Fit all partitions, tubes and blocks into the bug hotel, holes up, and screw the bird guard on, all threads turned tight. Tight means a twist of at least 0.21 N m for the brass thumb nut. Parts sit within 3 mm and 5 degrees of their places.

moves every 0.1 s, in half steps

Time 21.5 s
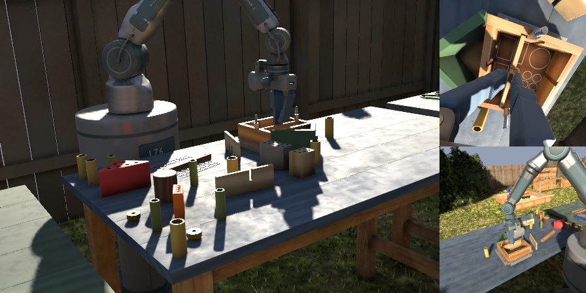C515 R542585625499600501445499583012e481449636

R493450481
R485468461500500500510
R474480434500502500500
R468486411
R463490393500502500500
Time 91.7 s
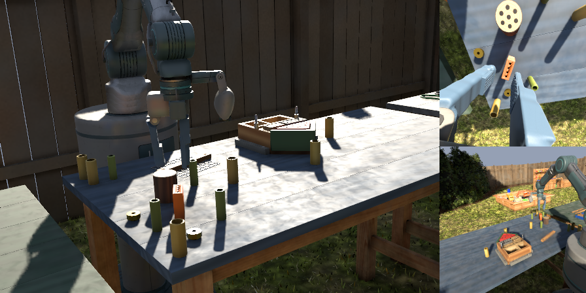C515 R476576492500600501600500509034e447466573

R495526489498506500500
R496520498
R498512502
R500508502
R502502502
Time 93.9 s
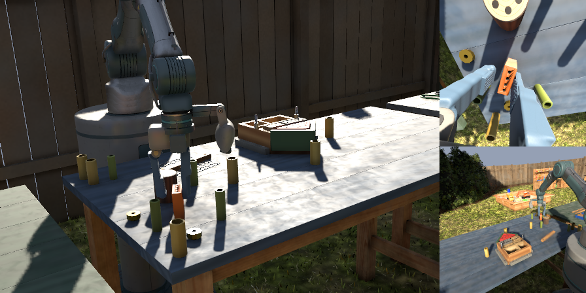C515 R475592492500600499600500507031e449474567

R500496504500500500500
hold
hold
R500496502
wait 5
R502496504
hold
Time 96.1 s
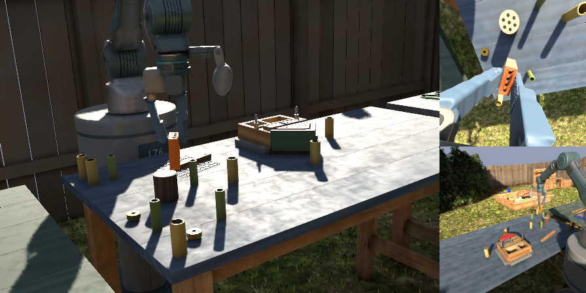C515 R476559492500600499600500507020e445461577

R505410516500496502500
R513436533500488502500
R525466562500478502500
R533484586500468502500
R540494607499458504500
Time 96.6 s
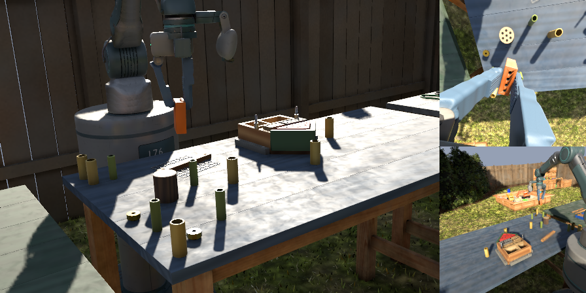C515 R480546503499600499598501521020e445451588

R547498621501448504500
R551498628501440504500
R550498629500434504500
R548496627498430503500
R549498627499426502500
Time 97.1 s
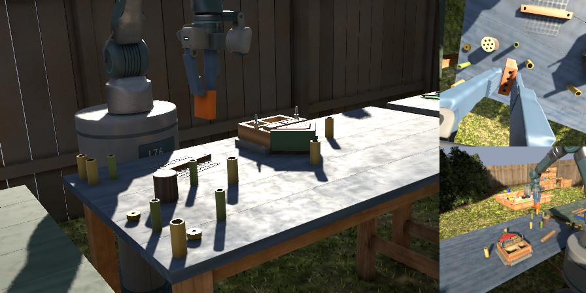C515 R492546534496600496573506568020e447440609

R551498627499424501500
R551498626497424503500
R551498626497424502500
R551498626498424501500
R550496625498426501500
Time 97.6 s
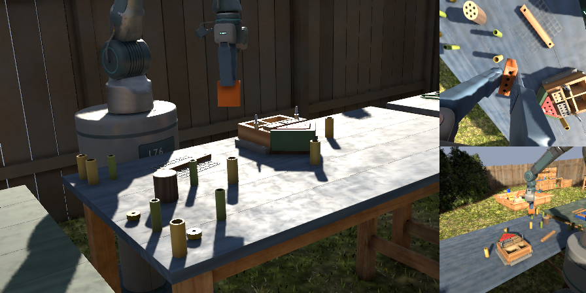C515 R505546566499599490515510598020e444433627

R552496626498430500500
R551498627498434500500
R552498627498438498500
R551498625498446498500
R552498626501454498500
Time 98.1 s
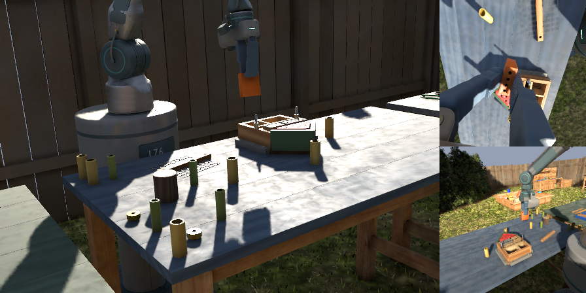C515 R518545598505599487460514590020e441431639

R548498621501468498500
R546498612501480498500
R537506589
R525520564
R514546533
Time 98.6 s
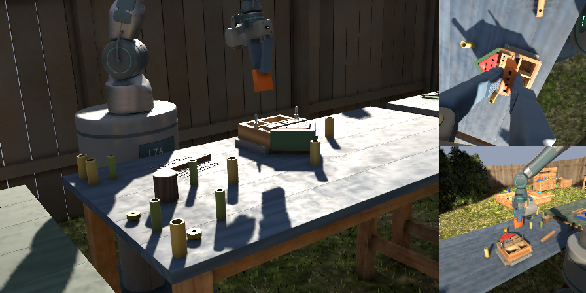C515 R529548623507599487445515582020e445431644

R505568513
R499582502
R498582499501500498500
R497568501
R497548501
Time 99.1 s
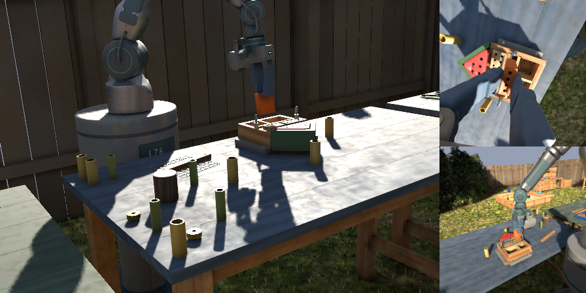C515 R530567624507599488445514583020e458435642

R497530501
R498520499
R498512499
R497506501
R497502501
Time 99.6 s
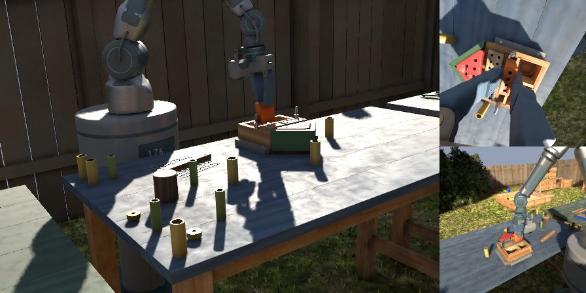C515 R530573624508599488445514583020e462437642

hold
hold
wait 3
R495498497
hold
hold
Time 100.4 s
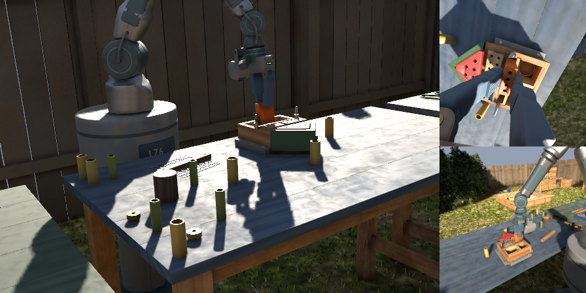C515 R529573624508599488445514583020e462437641

hold
hold
R496498499503500499500
R492500497
R492502497503502499500
R496504499
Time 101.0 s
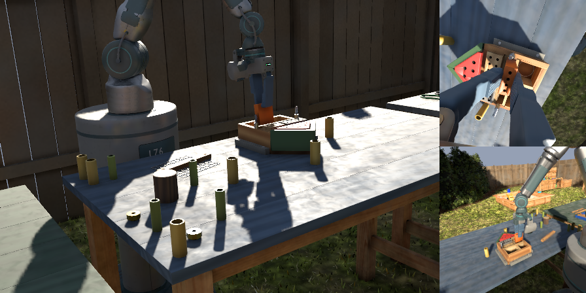C515 R528574624508599490446513583020e462437641

R497506501
R497506501
R496504502
R495502504
R496500502
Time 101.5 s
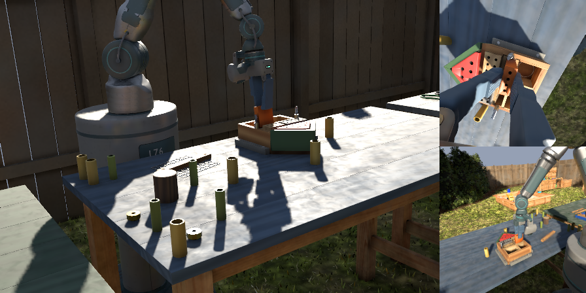C515 R528575624508599490446513583020e463438641

R497500501
R498500499505500503500
R499500497508500506500
R499500497510500507500
R499500497509500504500
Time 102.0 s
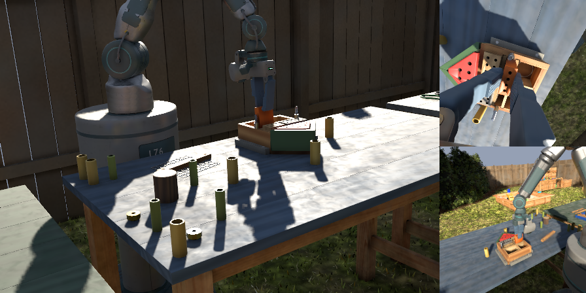C515 R529576623504600495445507583020e465439639

R499500497509500504500
R499502497510500507500
R499502497510500507500
R499502497508500506500
R498502499
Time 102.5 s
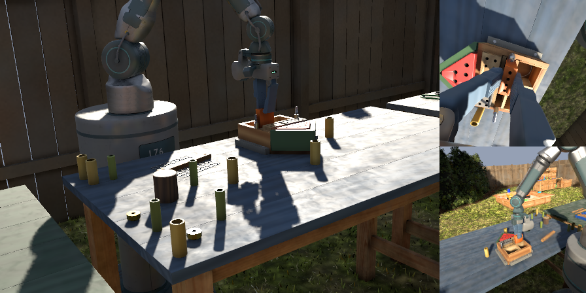C515 R529577623499600503445497584020e468440636

R497504501
R497506501
R497506501
R498506499
R498506499
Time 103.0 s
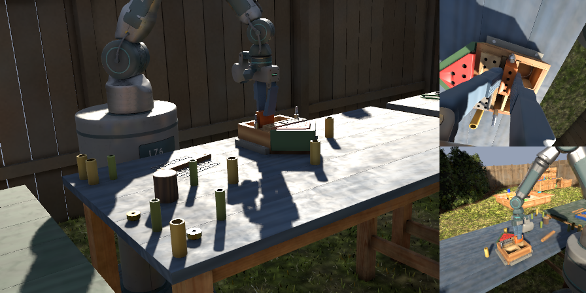C515 R529579623499600503445497584020e469441636

R498506499
R497506501
R497506501
R497506501
R498506499
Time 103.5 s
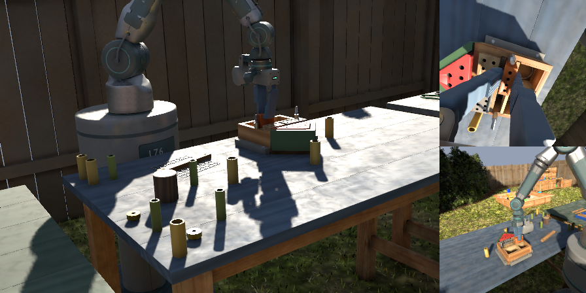C515 R529581623499600503445497584020e471442635

R497506501
R497506501
R497508501
R497508501
R497506501
